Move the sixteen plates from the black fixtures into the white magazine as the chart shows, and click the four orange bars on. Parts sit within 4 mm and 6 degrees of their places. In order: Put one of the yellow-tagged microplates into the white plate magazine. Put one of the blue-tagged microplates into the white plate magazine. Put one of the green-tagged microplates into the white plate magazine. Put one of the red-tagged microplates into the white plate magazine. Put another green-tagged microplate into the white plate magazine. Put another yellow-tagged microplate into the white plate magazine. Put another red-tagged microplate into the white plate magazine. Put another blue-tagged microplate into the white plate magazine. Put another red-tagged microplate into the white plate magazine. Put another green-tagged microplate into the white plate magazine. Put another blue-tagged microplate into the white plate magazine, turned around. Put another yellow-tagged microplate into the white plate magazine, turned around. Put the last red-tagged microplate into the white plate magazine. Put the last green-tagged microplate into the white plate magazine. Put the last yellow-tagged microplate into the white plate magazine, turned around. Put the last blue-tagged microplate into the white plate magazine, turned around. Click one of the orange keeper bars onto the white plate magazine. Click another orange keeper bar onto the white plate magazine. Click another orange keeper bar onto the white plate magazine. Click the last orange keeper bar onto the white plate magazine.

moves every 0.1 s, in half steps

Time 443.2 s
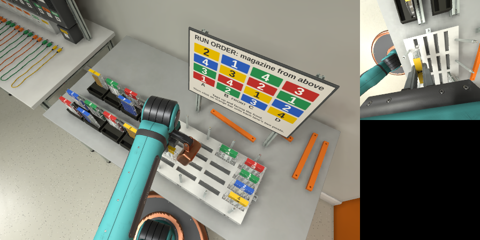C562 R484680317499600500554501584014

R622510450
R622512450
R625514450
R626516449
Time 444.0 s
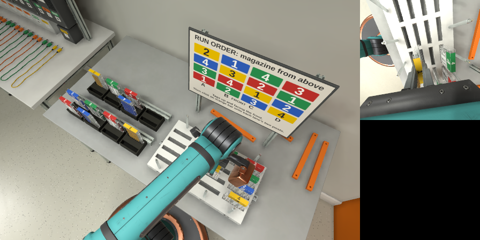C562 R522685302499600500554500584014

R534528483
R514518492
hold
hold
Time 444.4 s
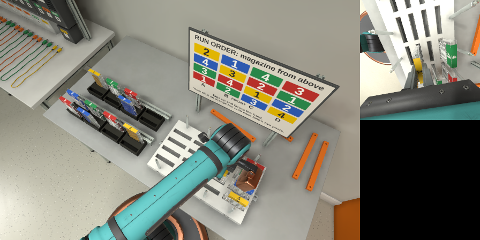C562 R526689301500600500554500584014

hold
hold
R500510500
R500524500
R499540501
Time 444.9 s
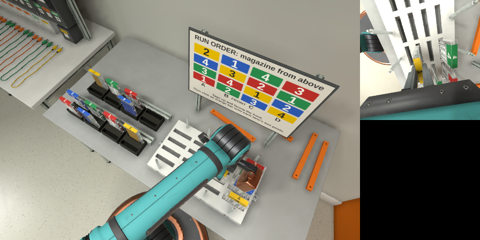C562 R526690301500600500554500584014

R500546500
R499542499
R499532499
R499518499
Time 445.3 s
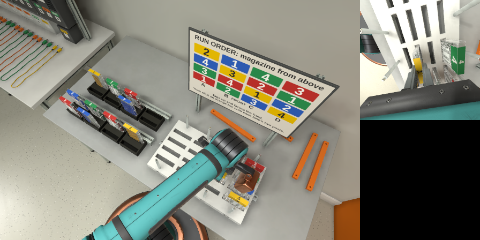C562 R526697301500600500554500584014

hold
hold
hold
R499500499500500500516
hold
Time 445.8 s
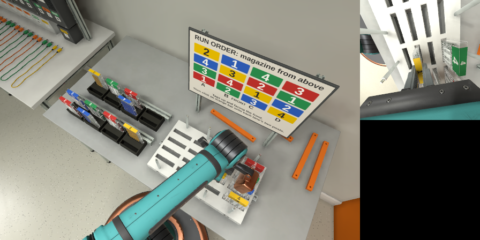C562 R526698301500600500554500584017

hold
hold
R499488499
R499468499
R484448507
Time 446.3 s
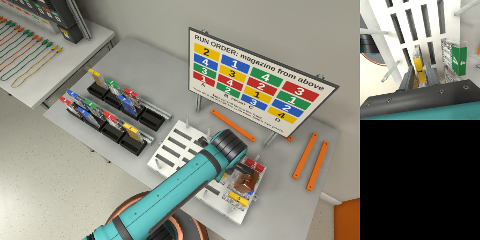C562 R526697301500600500554500584030

R459436518
R428438535
R401452547
R382468557
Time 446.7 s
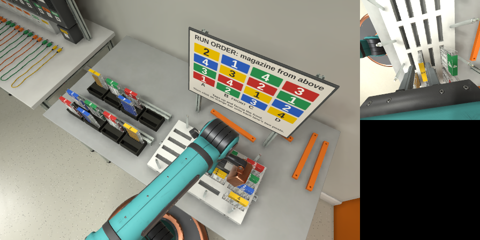C562 R518688305501600500555500584030

R374482560
R371490560
R372496561
R372498561
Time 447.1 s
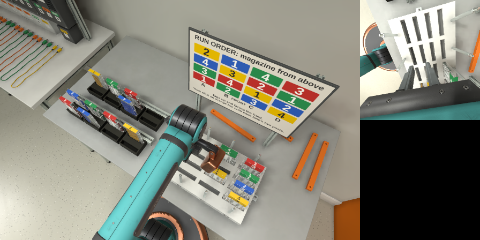C562 R498685315501600499555500584030

R372500561
R371500563
R368500566
R365500566
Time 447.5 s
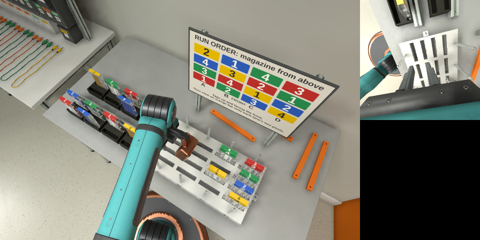C562 R479685325501600499555500584030

R361500567
R361500567
R360500568
R360500568
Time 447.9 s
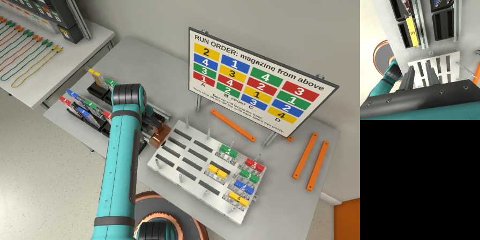C562 R457685336501600499555500584030

R357500568
R357500568
R357500568
R358500567
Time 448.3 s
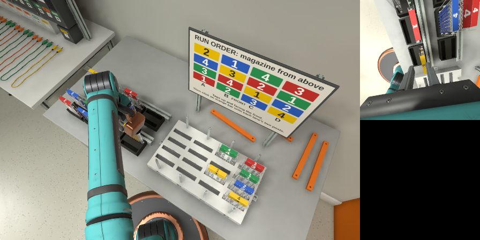C562 R436685347501600500555500584030

R358502567
R360502568
R360504568
R360504568
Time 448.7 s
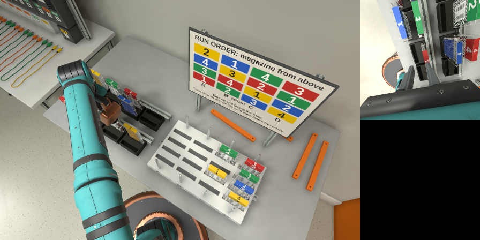C562 R414686358501600500555500584030

R358506567
R360508565
R361512567
R361516567
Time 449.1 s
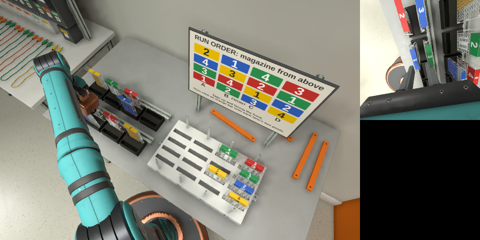C562 R392687369501600500554500584030

R362522566
R375530559
R398542547
R429550533
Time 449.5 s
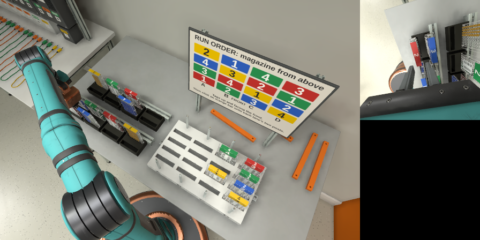C562 R374690378501600499555500584030

R462552518
R483542508
R494524500
hold
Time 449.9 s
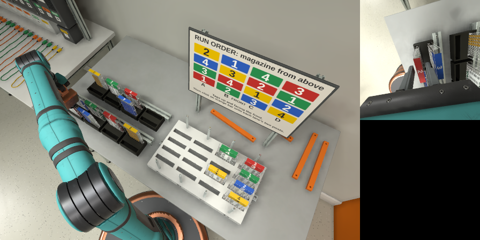C562 R367699381500600500554500584030

hold
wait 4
R501496496
hold
hold
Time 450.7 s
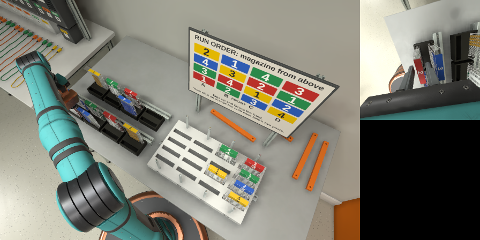C562 R367699381500600500554500584030

R501498496501500501471
hold
hold
hold
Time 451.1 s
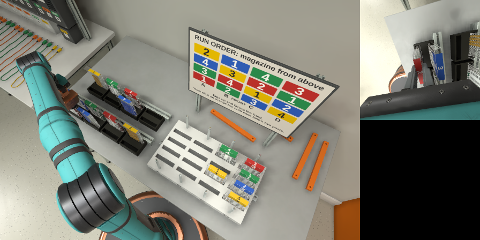C562 R367699381500600500554500584014

R501484499
R501462499
R500426497
R500392497
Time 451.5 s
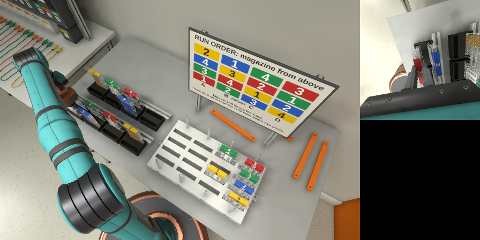C562 R367693381500600500554500584014

R501366496
R504352496
R518356490
R541370479
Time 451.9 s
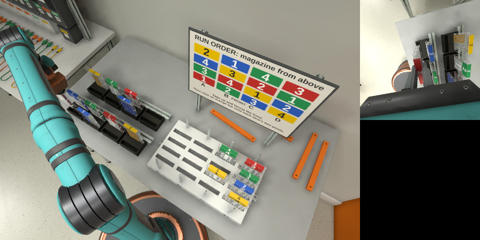C562 R369671381500600500554500584014

R572400468
R604434454
R623466446
R635486440
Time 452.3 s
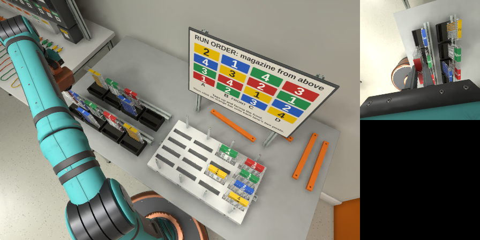C562 R382661375499600500554500584014

R639496439
R639502439500500497500
R639504439
R640504437
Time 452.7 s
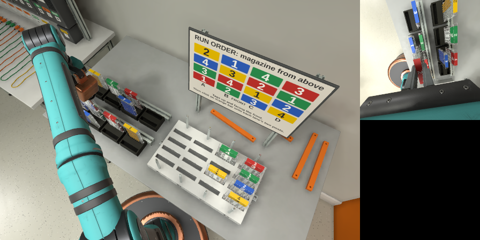C562 R403661366499600500554500584014

R640504437
R640502437
R640504437
R639504439
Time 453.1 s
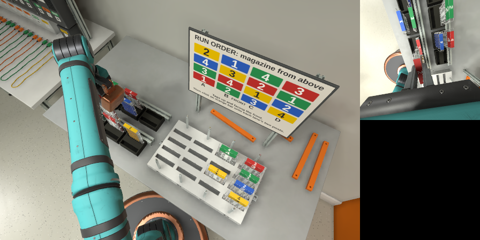C562 R428662355499600500554500584014

R642504439
R642504439
R642502439
R639504439
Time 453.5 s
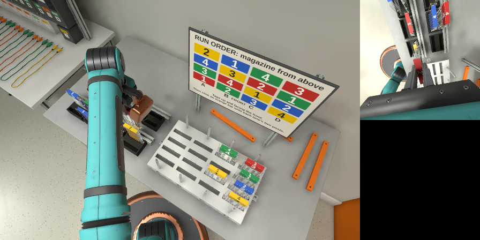C562 R450663346499600500554500584014

R639504439
R639504439
R640506440
R640508440
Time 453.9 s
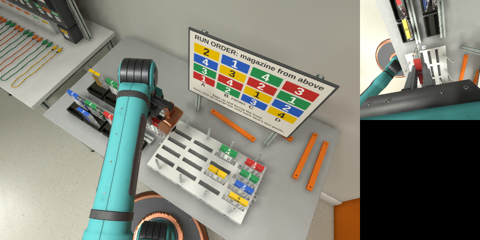C562 R472664336499600500554500584014

R640510440
R639512439
R639514439
R639518439
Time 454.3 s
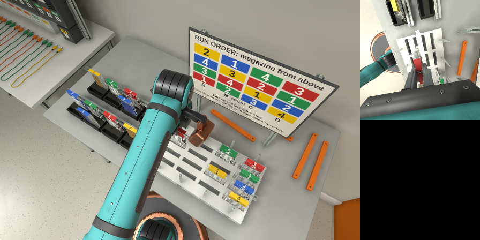C562 R494666327499600501554500584014

R640524440
R639530442
R636538442
R632548443
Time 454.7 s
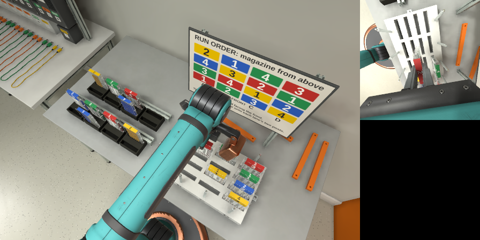C562 R515671318499600501554500584014

R619562447
R602578455
R577582467
R547576479
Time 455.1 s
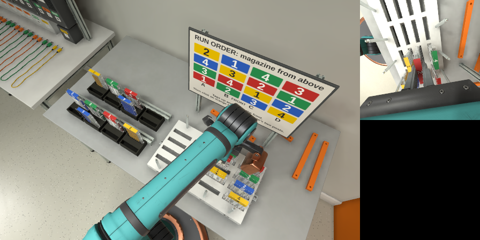C562 R531683311499600500554500584014

R523554489
R509530494
R503512497
hold
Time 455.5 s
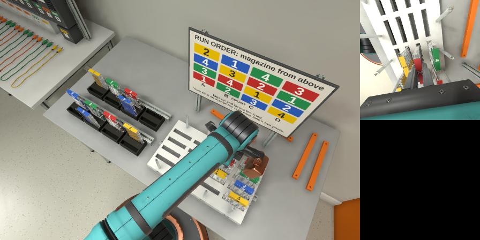C562 R533689310500600500554500584014

hold
hold
hold
hold
R497498500
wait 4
R499502501
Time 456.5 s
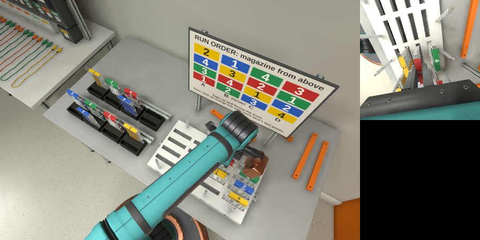C562 R533689310500600500554500584014

R497506503
R497514503
R497520500
R499532499
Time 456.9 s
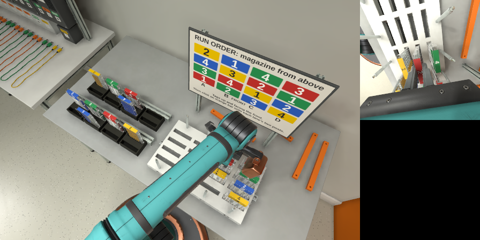C562 R532691311500600500554500584014

R499540499
R499540499
R499532499
hold
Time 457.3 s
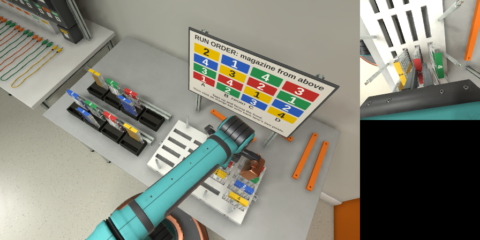C562 R532697311500600500554500584014

R499508499
hold
hold
R499500499500500500516
hold
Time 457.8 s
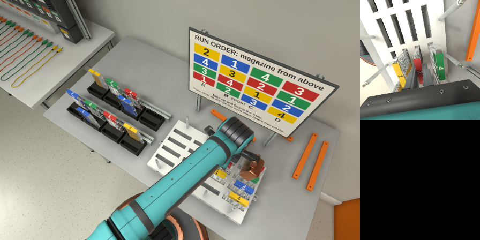C562 R532698311500600500554500584015

hold
hold
R499488499
R499470499
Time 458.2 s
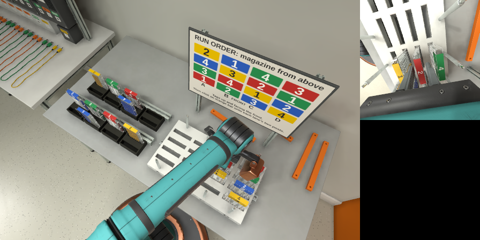C562 R532698311500600500554500584030

R486454506
R460446517
R429452533
R401464547
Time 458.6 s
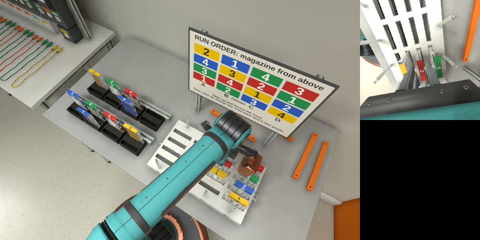C562 R528691313500600500554500584030

R379480557
R368490563
R364494564
R362496563
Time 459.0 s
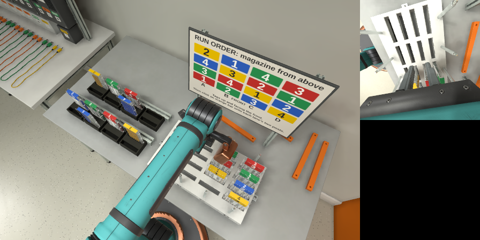C562 R509688323501600500554500584030

R362496563
R361496564
R362496566
R362496566
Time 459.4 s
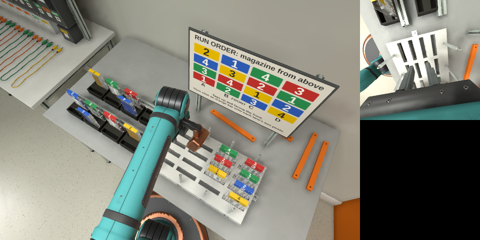C562 R488688333501600500554500584030

R362496566
R362496566
R361496567
R361496564
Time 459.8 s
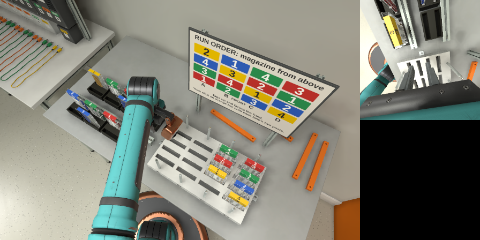C562 R466687344501600500554500584030

R361498567
R362496566
R362498566
R362496566
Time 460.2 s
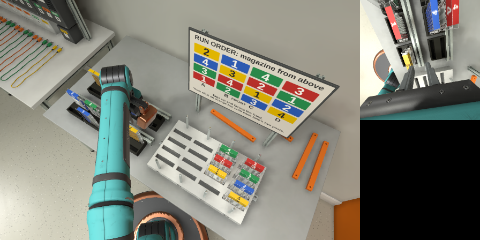C562 R445687355501600500555500584030

R361498564
R362498566
R362500566
R362500566
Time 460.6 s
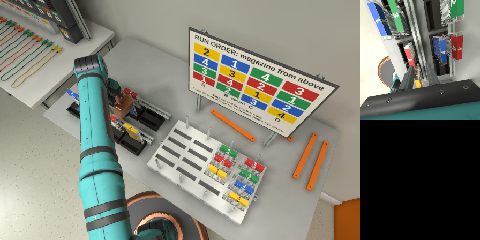C562 R424687365501600500555500584030

R362502566
R362502566
R362504566
R362506566
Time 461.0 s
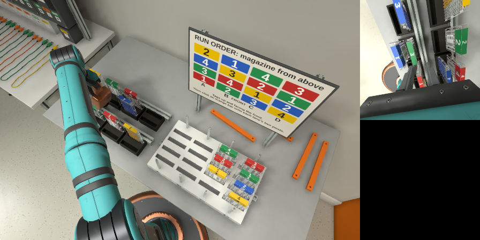C562 R402687376501600500554500584030

R365512566
R367518564
R381528559
R402540546
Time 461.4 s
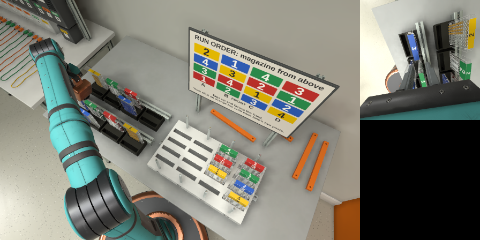C562 R382690386501600500554500584030

R433546529
R465548515
R486540506
hold
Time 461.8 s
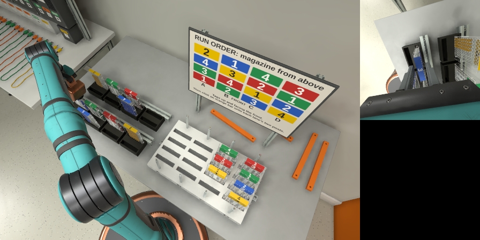C562 R373697390500600500554500584030

hold
hold
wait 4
R501496496
hold
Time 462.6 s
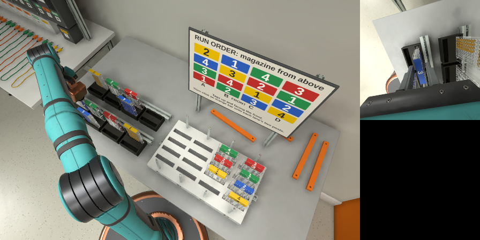C562 R373699390500600500554500584030

hold
R500496497500500500471
hold
hold
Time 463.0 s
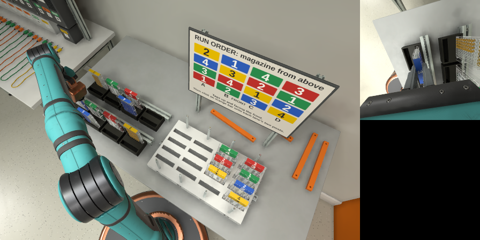C562 R373699390500600500554500584014

R500498497
R500484497
R500460497
R500424497
R500388497
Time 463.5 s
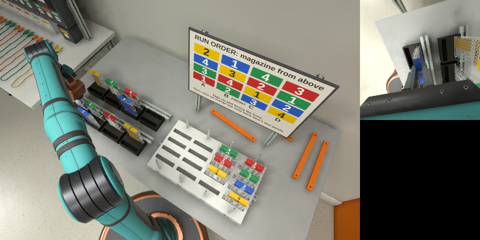C562 R373694390500600500554500584014

R503362497
R506348494
R521354485
R544372468
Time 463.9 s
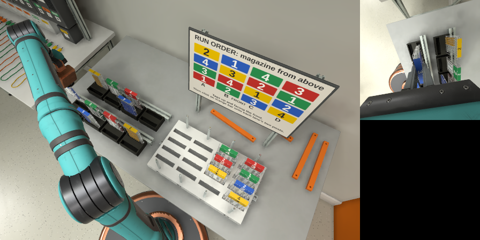C562 R374673390500600500554500584014

R572404448
R599440430
R617470419
R626490412
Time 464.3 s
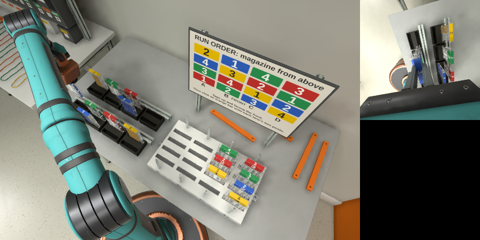C562 R385661383500600500554500584014

R629500412
R629502412
R629504412
R629502409
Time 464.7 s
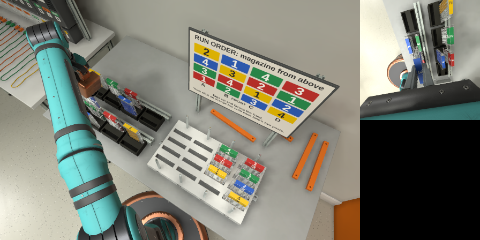C562 R407661367499600500554500584014

R629504409
R631504410
R631504410
R631504410
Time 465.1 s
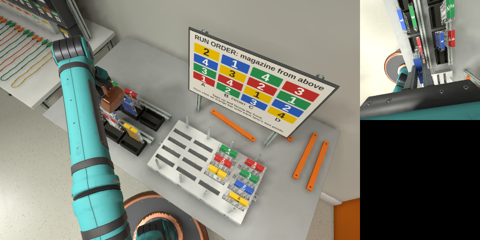C562 R425662355499600500554500584014

R631502410
R629502412
R629502412
R629504412
